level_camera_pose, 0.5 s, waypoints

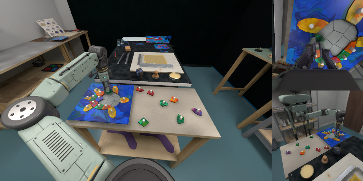R -197 440 508, 0 100 0, 31 0 -95, 9. Base. Camera 494, 0 67 74, 100 0 0
R451610377500600500531500405009 B500500500

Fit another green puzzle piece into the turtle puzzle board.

R450613377500600500533500406007
